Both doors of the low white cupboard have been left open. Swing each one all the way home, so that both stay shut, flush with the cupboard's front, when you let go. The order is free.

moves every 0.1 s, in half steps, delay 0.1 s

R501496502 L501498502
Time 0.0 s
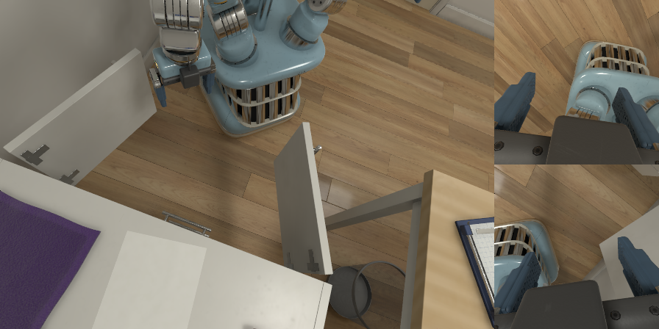C568 R485633339500600500410500457094e484586418 L648615429500600500410500457094e623584500

hold
R493494504498500501460
R472488511498502501460
R448480520496504501460
R423474530492506502460
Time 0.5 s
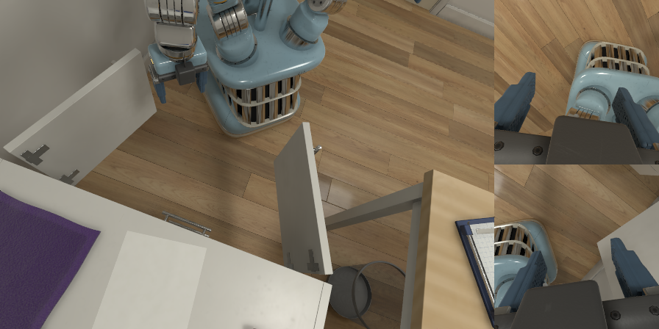C568 R482632341500600499409499458072e484586420 L648615429500600500410500457094e623584500

R407470537490508503460
R400468541490508503460
R398470542490510503465
R396474544491510505500
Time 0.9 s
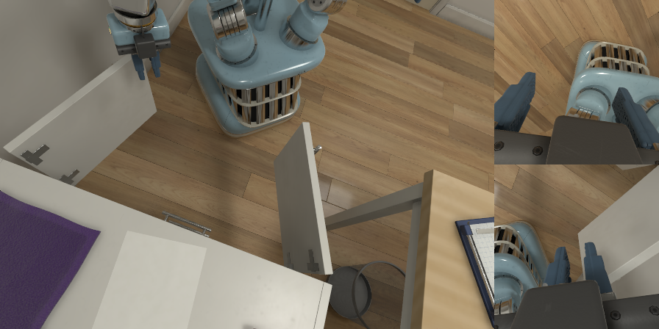C568 R463627348498600493407496462014e480586427 L648615429500600500410500457094e623584500

R394482545491510505500
R394496543491510505500
R398518537491510505500
R409550525493510504500
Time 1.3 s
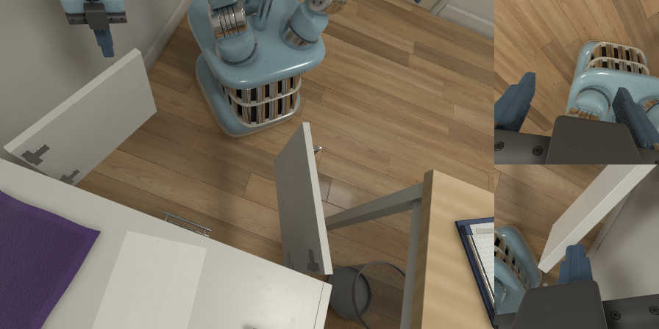C568 R442625356495599487405491470000e478586433 L648615429500600500410500457094e623584500

R430574511494508502500
R455586495496508499500
R478580484496506499500
R499560477496504499500
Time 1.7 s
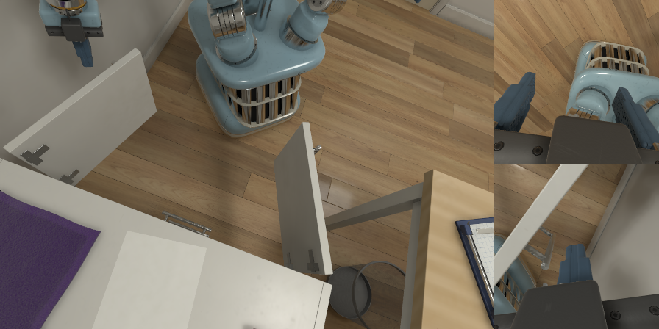C568 R429640357494598484404490476000e477586434 L648615429500600500410500457094e623584500

R510536478496502499500
R511514488
hold
hold
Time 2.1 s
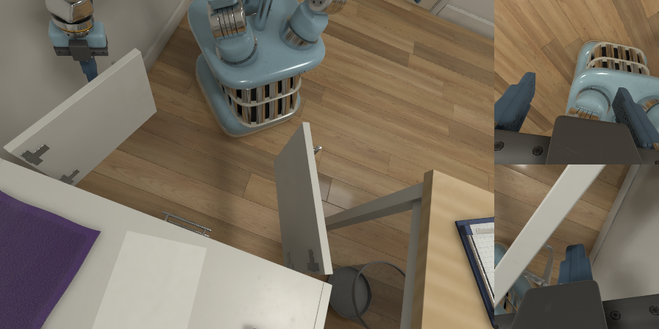C568 R430648354494598482403490477000e477586431 L648615429500600500410500457094e623584500

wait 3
R501494502
R501492502
hold
hold
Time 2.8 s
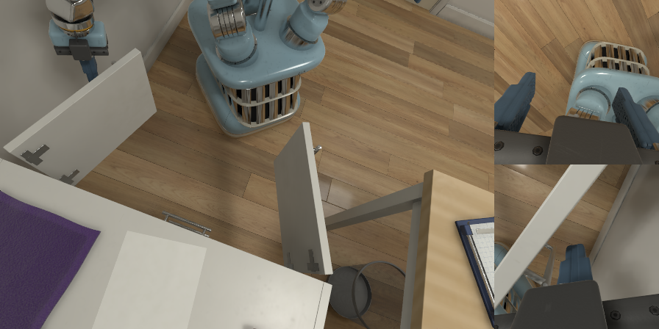C568 R430647354494598482403490477000e477586432 L648615429500600500410500457094e623584500

hold
R515498489497500497500
R530500476496500495500
R542500466496500495500
R544498466494500495500
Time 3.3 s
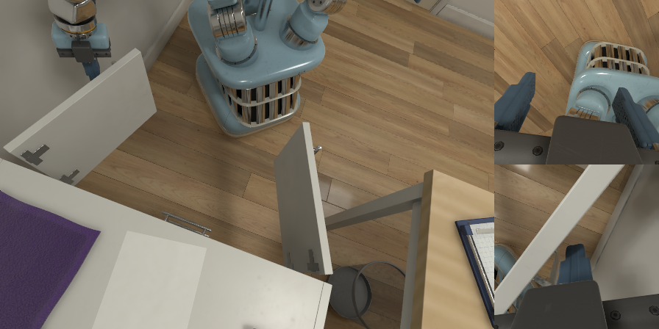C568 R432647352495598481403491477000e478586431 L648615429500600500410500457094e623584500

R554496457493500496500
R560496448493500496500
R566496434493500496500
R565496424491500497500
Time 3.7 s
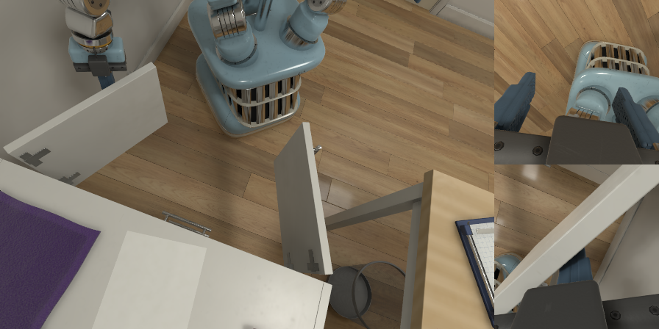C568 R443647343498597477403493478000e478586429 L648615429500600500410500457094e623584500

R564496414489502497500
R554496410487502500500
R546496404485502500500
R535496404486502502500
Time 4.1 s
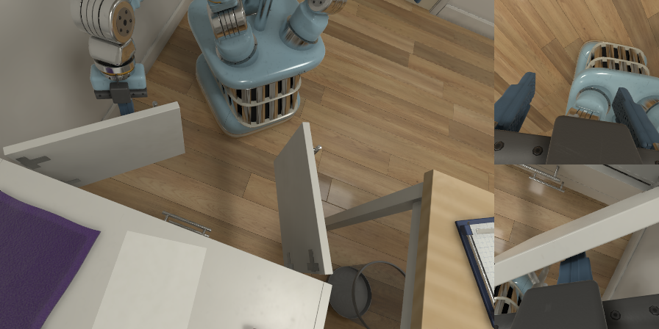C568 R456647325500595470402493479000e481587419 L648615429500600500410500457094e623584500

R526494406487504504500
R518494413487504504500
R509496426487504504500
R503496441489502505500
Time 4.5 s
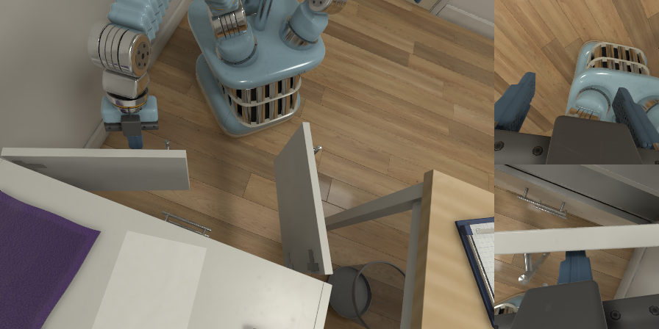C568 R462647306497592462402489482000e486590406 L648615429500600500410500457094e623584500

R499494450489502505500
R498494459490502503500
R496496466492502502500
R497496470495502504500
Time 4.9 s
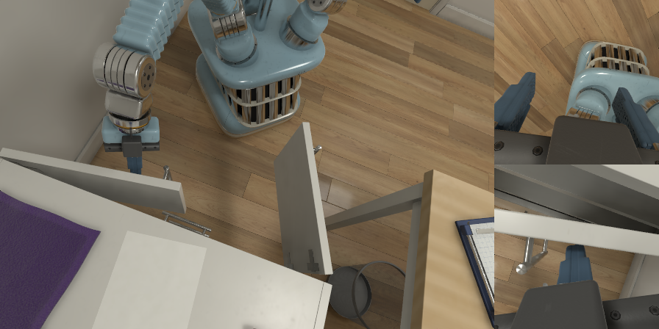C568 R462647295494590456402485484000e488594398 L648615429500600500410500457094e623584500

R498496471495502504500
R496496474495502504500
R497496484
hold
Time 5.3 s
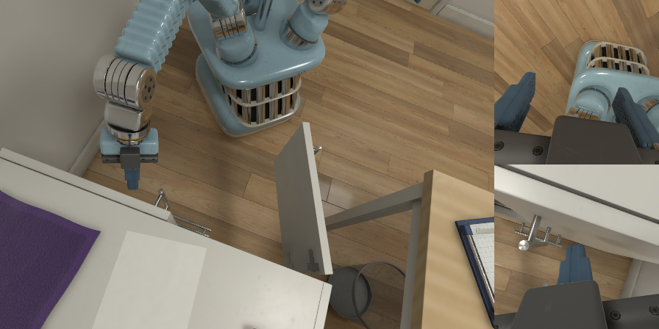C568 R462647290492588454402483486000e489596393 L648615429500600500410500457094e623584500

hold
hold
R517482509
R536466516499498498500
R563450523
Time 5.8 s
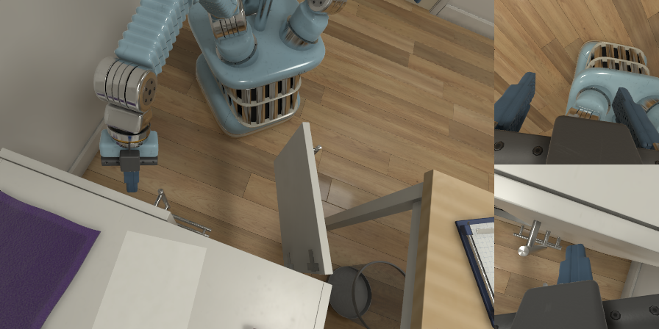C568 R462646288491588453403482486000e489596393 L648615429500600500410500457094e623584500

R580448524503498497500
R598452520505496494500
R605460516505496494500
R610466512503496495500
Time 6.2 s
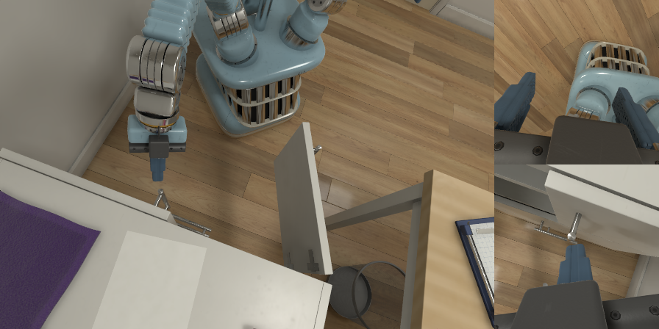C568 R478637292494588454402485484000e492592399 L648615429500600500410500457094e623584500

R612468512503496497500
R612470512503496495500
R612474510503496495500
R612476512
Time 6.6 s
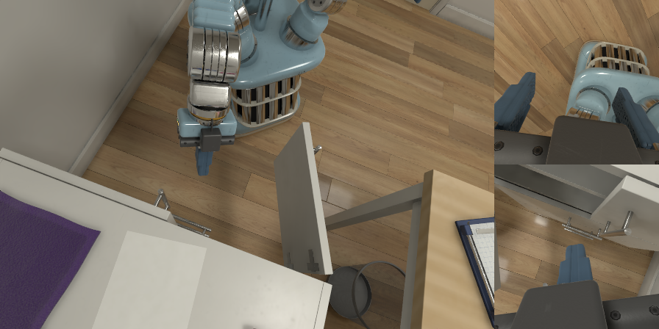C568 R500631295498589455402488481000e497590400 L648615429500600500410500457094e623584500

R612478512501496498500
R613476514501496496500
R613480514501496496500
R613480516
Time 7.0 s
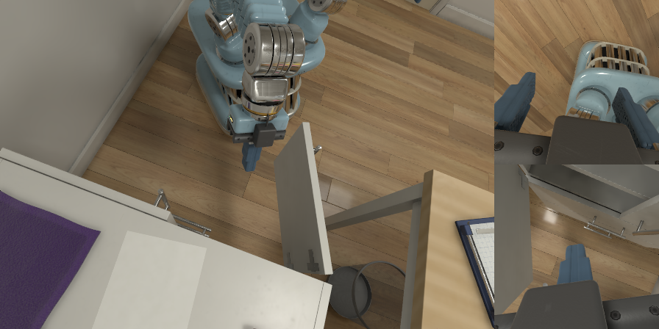C568 R523627297501590456403491479000e504590399 L648615429500600500410500457094e623584500

R612482516499496498500
R612484518499496496500
R612490518
R612500518
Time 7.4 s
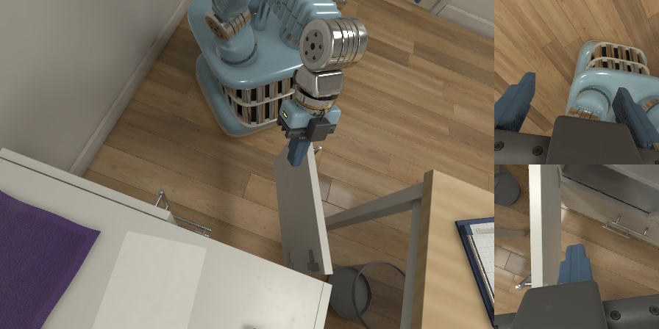C568 R546624300503590456403492477000e514591397 L648615429500600500410500457094e623584500

R610514517499498498500
R594542513502500499500
R574568509507500502500e551518491
R542586502510502505500
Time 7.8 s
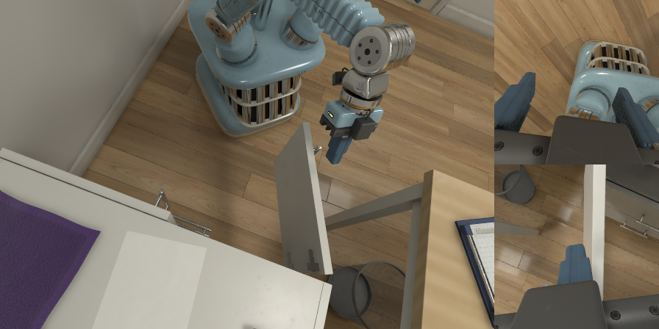C568 R565626303504590456403493476000e525594395 L648615429500600500410500457094e623584500

R512584498510504505500
R487568498507504504500
R477544499505502503500
R481518499
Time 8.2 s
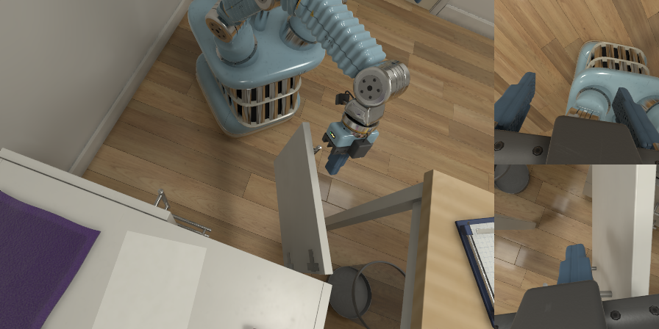C568 R572644303500593463403491478000e530596393 L648615429500600500410500457094e623584500

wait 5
R498498501
hold
hold
R498496501
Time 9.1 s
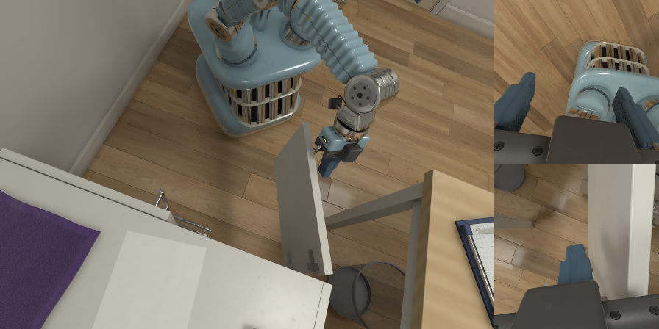C568 R570647302499593464403491478000e529596393 L648615429500600500410500457094e623584500

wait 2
R481498499502502499500
R462500499502502501500
R449500497502502501500
R447498497502502501500
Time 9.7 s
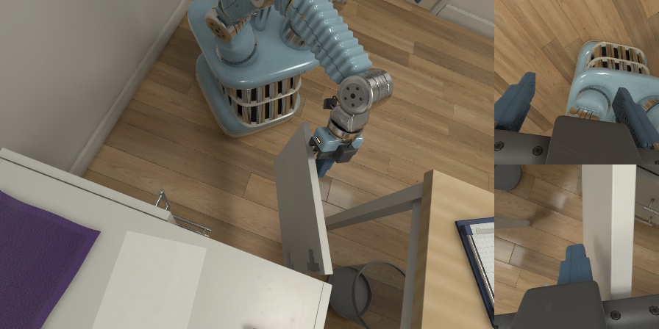C568 R565647302498594465403490479000e527596393 L648615429500600500410500457094e623584500

R439496493502504499500
R429498492
R418498485500504500500
R410496477498506501500
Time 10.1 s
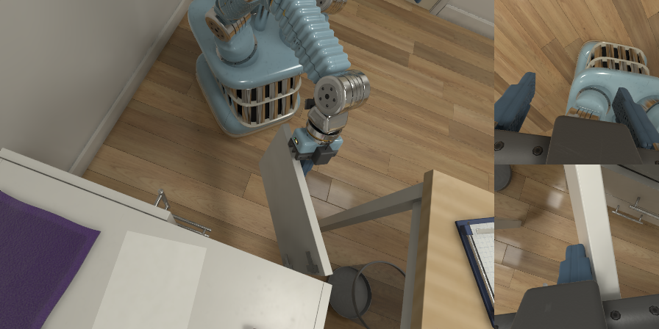C568 R552647301498594466402491481000e521594393 L648615429500600500410500457094e623584500

R406496466496506499500
R408496459494506500500
R412496451492506500500
R419496447490504501500
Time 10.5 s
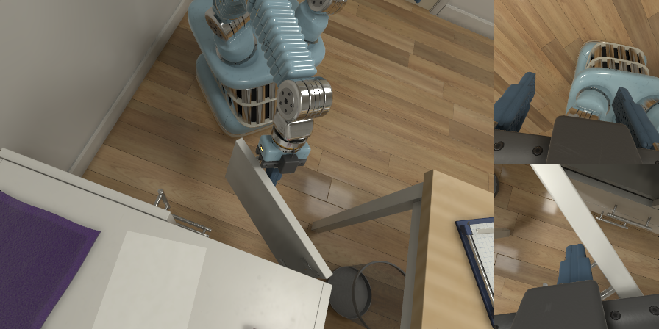C568 R534647293496593463402490485000e514594392 L648615429500600500410500457094e623584500

R430498448488504502500
R443498450488504502500
R455496455490504501500
R463494459492502500500
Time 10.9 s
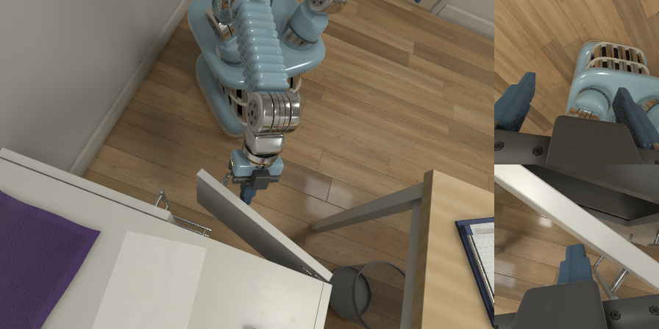C568 R520647282495590456401489489000e510597388 L648615429500600500410500457094e623584500

R472496464492502502500
R476496470492502502500
R482498474494500500500
R482496476494500500500
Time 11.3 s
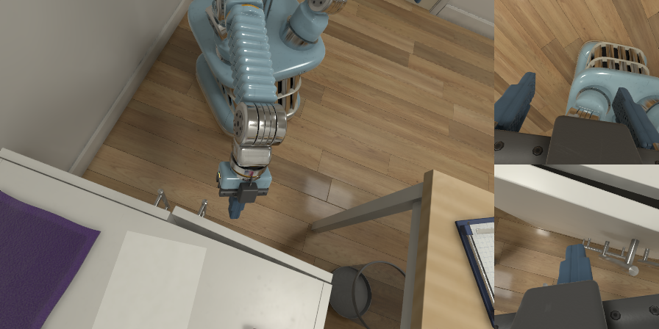C568 R515647275493588452401487491000e510601383 L648615429500600500410500457094e623584500

R485496477494502502500
R488496481494502502500
R492496488
hold
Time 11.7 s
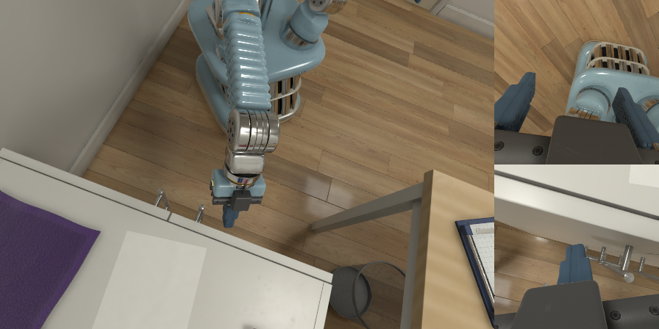C568 R512647271493586449401487492000e510603380 L648615429500600500410500457094e623584500

R498496501
hold
hold
R508490520
